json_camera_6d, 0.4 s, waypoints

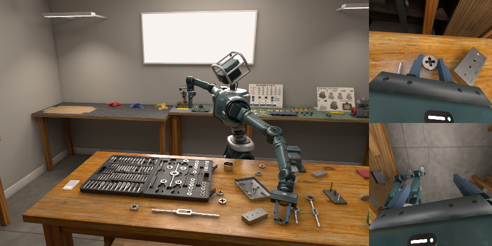R 52 -162 2299, 1 96 28, -7 -28 96, 110. L 420 415 1151, -33 76 -56, -92 -12 38, 37. Base. Camera 756, -1 -96 -29
{"right": {"position": [0.052, -0.162, 2.299], "rotation": [-0.998, 0.027, -0.065, -0.070, -0.284, 0.956], "gripper": 0.110}, "left": {"position": [0.420, 0.415, 1.151], "rotation": [-0.221, -0.638, -0.738, -0.918, -0.120, 0.378], "gripper": 0.037}, "base": [0.000, 0.000, 0.000]}

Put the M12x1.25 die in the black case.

{"right": {"position": [0.051, -0.162, 2.299], "rotation": [-0.998, 0.027, -0.065, -0.070, -0.284, 0.956], "gripper": 0.110}, "left": {"position": [0.420, 0.378, 1.141], "rotation": [-0.234, -0.638, -0.733, -0.908, -0.127, 0.400], "gripper": 0.027}, "base": [0.000, 0.000, 0.000]}
